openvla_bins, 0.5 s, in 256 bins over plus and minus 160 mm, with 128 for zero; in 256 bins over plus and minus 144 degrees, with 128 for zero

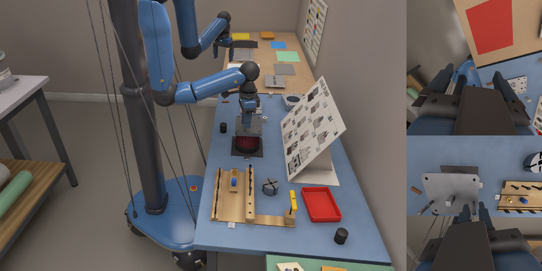R 174 -51 1194, 3 81 58, 9 58 -81, 22. L 118 -461 1735, 3 81 59, 82 32 -48, 94. Base. Camera 1650, -3 -81 -59

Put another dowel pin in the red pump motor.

126 109 114 128 128 128 61 128 128 128 128 128 128 255 128 128 128
